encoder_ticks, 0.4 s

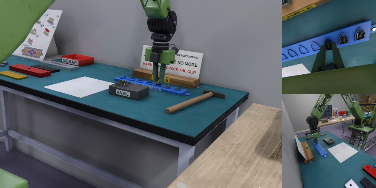R joints 1 46 93 0 41 6, 928 -14 22, 0 0 -100, -12 -99 0, 19. Torso joints 555. Camera -125 -510 338, 84 46 -30, 49 -87 5
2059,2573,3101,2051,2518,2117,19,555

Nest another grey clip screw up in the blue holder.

2059,2577,3097,2050,2521,2093,17,555
